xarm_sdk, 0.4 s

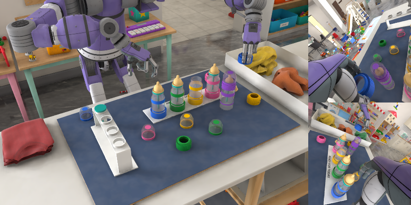R 437 -29 227, 0 1 -100, 57 82 1, 76, tips 15 1 124, 24 92 125, 6 92 126, -10 40 66. L 554 392 233, 0 0 -100, -77 64 0, 51, tips 15 -13 125, 24 -80 125, 6 -79 126, -10 -43 56. Base. Camera 1400 -459 841, -73 36 -58, 47 88 -4
right.set_servo_cartesian([437.4, -28.7, 226.8, 179.6, -0.2, 145.1])
right.set_gripper_position(671)
right.move_thumb(14.7, 1.3, 124.4)
right.move_index(23.9, 92.2, 125.3)
right.move_middle(5.9, 91.8, 125.7)
right.move_ring(-9.9, 40.3, 65.6)
left.set_servo_cartesian([554.1, 391.6, 233.5, -180.0, 0.3, -129.8])
left.set_gripper_position(454)
left.move_thumb(15.2, -13.1, 124.7)
left.move_index(23.8, -79.7, 125.1)
left.move_middle(6.0, -79.2, 125.5)
left.move_ring(-10.1, -43.3, 55.6)
base.move(0.0, 0.0, 0.0)

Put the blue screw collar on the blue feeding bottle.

right.set_servo_cartesian([438.2, -28.4, 226.6, 179.6, -0.2, 145.1])
right.set_gripper_position(673)
right.move_thumb(14.4, 0.8, 124.5)
right.move_index(23.9, 91.7, 125.2)
right.move_middle(5.9, 92.0, 125.7)
right.move_ring(-9.9, 40.3, 65.7)
left.set_servo_cartesian([555.0, 392.1, 233.5, -180.1, 0.3, -129.9])
left.set_gripper_position(324)
left.move_thumb(15.7, -27.2, 123.4)
left.move_index(23.4, -71.9, 124.6)
left.move_middle(6.0, -72.4, 124.3)
left.move_ring(-10.1, -43.3, 55.5)
base.move(-1.4, 49.8, 0.0)
